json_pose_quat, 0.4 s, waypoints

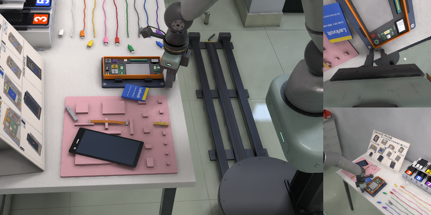R 445 -67 9, 0 0 -100, -39 -92 0, 19. Camera 645 898 918, -13 -68 -72, -99 10 8
{"arm": {"position": [0.445, -0.067, 0.009], "rotation": [0.000, 0.980, -0.199, 0.000], "gripper": 0.019}}

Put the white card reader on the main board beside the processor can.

{"arm": {"position": [0.445, -0.067, 0.008], "gripper": 0.011}}
